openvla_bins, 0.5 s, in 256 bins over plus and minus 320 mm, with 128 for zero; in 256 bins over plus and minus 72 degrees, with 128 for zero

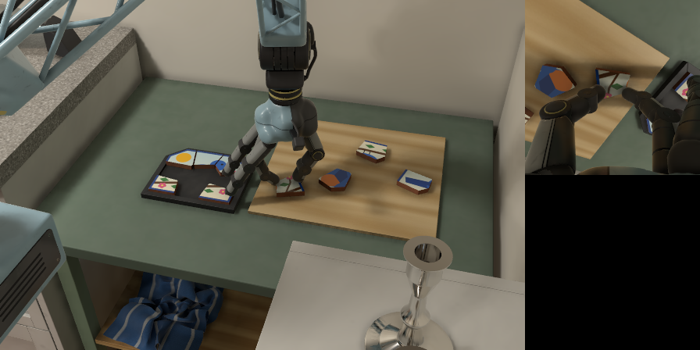R 48 -3 1208, 4 77 63, -99 13 -10, 25, tips 0 -23 176, 30 114 166, 0 25 178, -30 113 167. Camera 1587, -3 -77 -63

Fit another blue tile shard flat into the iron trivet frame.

109 119 125 129 144 141 17 128 128 128 128 123 131 128 128 128 128 124 130
